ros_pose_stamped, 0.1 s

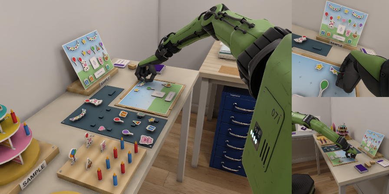R 368 -698 8, 13 26 -96, 90 -44 0, 1, tips 18 34 107, 19 55 108, 6 44 66, -10 42 59. Base. Camera 285 302 522, 6 -86 -51, -100 -7 -1
pose: {position: {x: 0.3682, y: -0.6983, z: 0.0081}, orientation: {x: -0.839, y: -0.524, z: -0.127, w: 0.078}}
gripper: {position: 0.0007}
thumb: {thumb_x: 0.0177, thumb_y: 0.0339, thumb_z: 0.1068}
index: {index_x: 0.0190, index_y: 0.0549, index_z: 0.1080}
middle: {middle_x: 0.0063, middle_y: 0.0442, middle_z: 0.0664}
ring: {ring_x: -0.0099, ring_y: 0.0421, ring_z: 0.0587}
base: {forward: 0.0000, left: 0.0000, turn_left: 0.000}

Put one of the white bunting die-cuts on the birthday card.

pose: {position: {x: 0.3683, y: -0.6989, z: 0.0018}, orientation: {x: -0.841, y: -0.521, z: -0.124, w: 0.070}}
gripper: {position: 0.0005}
thumb: {thumb_x: 0.0178, thumb_y: 0.0372, thumb_z: 0.1053}
index: {index_x: 0.0196, index_y: 0.0516, index_z: 0.1062}
middle: {middle_x: 0.0063, middle_y: 0.0443, middle_z: 0.0664}
ring: {ring_x: -0.0099, ring_y: 0.0413, ring_z: 0.0594}
